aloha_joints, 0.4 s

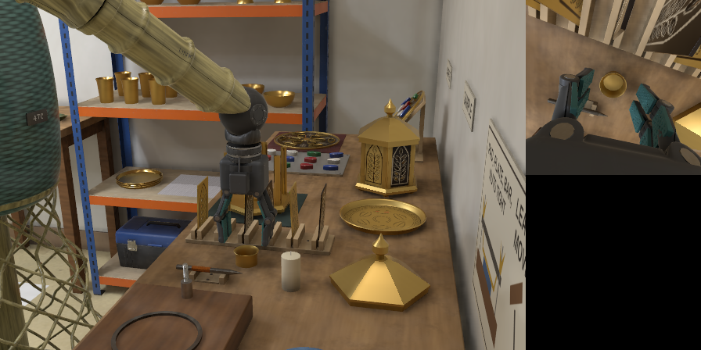R joints 119 21 44 104 -67 -54 -37, 719 -53 63, 0 -1 -100, 98 18 0, 69. Torso joints 627. Base. Camera 1130 -951 502, -37 88 -31, 93 38 -2
[2.074, 0.375, 0.774, 1.813, -1.171, -0.943, -0.638, 0.61, 0.627, 0.000, 0.000, 0.000]

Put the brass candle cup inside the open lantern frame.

[2.051, 0.364, 0.752, 1.809, -1.191, -0.910, -0.628, 0.61, 0.627, 0.000, 0.000, 0.000]
